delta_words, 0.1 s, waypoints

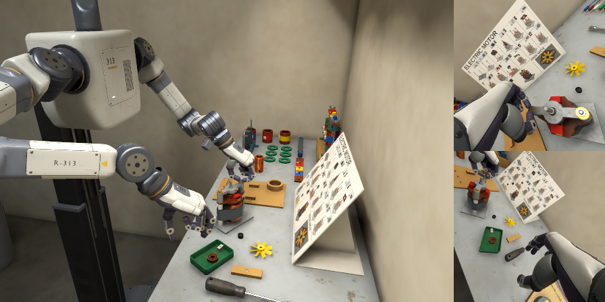R -93 449 580, -3 100 -2, 96 3 28, 54, tips 15 12 124, 24 82 126, 6 81 126, -10 40 66, -21 39 59. L 45 511 930, 1 100 6, -96 0 28, 0, tips 17 -35 107, 18 -56 109, 6 -43 73, -10 -40 65, -21 -39 59. Base. Camera 644, 0 39 92, 100 1 0

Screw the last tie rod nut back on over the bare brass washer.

R right 0 open 1t500500500i500501500m500501500l500500499 L left 1 down 1 near 1 ccw 17t500501499i500501499m500500501r500500501l500500500 B500500500
